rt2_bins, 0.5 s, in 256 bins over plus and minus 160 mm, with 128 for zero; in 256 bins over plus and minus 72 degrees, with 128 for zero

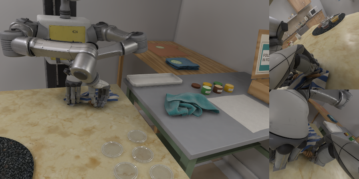R 682 -2 778, 0 0 -100, -52 85 0, 1, tips 17 41 134, 25 67 135, 6 50 135, -11 53 131. L 627 -101 776, 15 -5 -99, -94 31 -16, 0, tips 18 -50 133, 27 -56 136, 6 -53 133, -11 -51 132. Base. Camera 1417 -284 1245, -76 48 -44, 48 87 13

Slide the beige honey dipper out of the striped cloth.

0 139 140 128 128 128 128 255 128 128 128 128 128 128 128 128 128 128 128 128 128 128 128 128 128 128 255 128 128 128 128 128 128 128 128 128 128 128 128 128 128 128
